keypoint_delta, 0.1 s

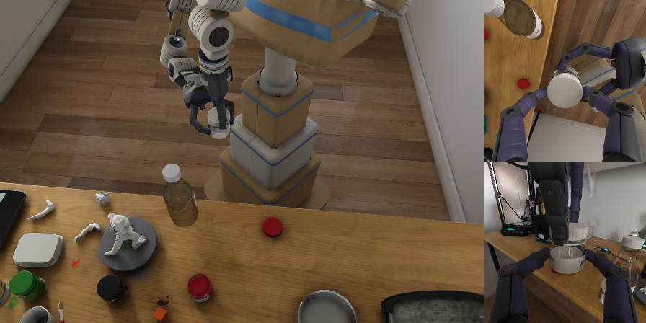R -59 663 578, 48 0 -88, -88 0 -48, 47, tips 0 -30 145, 0 34 146. L -58 619 571, 0 100 0, -24 0 97, 51, tips 0 33 146, 0 -34 147. Camera 882, 0 82 57, 100 0 0

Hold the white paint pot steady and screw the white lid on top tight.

R500500500487500494513500508t500534485i500449475 L500500500495501519505500480t500512500i500490500
